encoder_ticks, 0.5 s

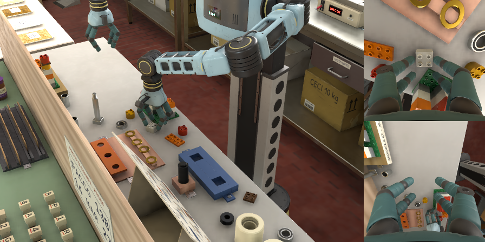R joints 110 76 -104 119 -83 93 59, 406 -316 197, 0 0 -100, -96 29 0, 40, tips 19 -28 131, 19 28 131, -19 27 131, -19 -27 131. L joints 81 12 -102 85 -98 76 -1, 443 -14 24, 0 0 -100, 24 -97 0, 34, tips 18 24 131, 19 -25 131, -19 -26 131, -19 25 131. Torso joints 757. Base. Camera 1256 957 899, -57 -59 -57, -71 70 -2
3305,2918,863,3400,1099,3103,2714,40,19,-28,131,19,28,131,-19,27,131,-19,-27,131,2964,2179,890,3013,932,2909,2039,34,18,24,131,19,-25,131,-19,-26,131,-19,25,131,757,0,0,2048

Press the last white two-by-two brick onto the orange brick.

3305,2918,863,3399,1100,3103,2714,40,19,-28,131,19,28,131,-19,28,131,-19,-27,131,2963,2179,889,3012,930,2907,2038,10,18,-4,119,19,16,109,-19,14,111,-19,-14,112,757,0,0,2048
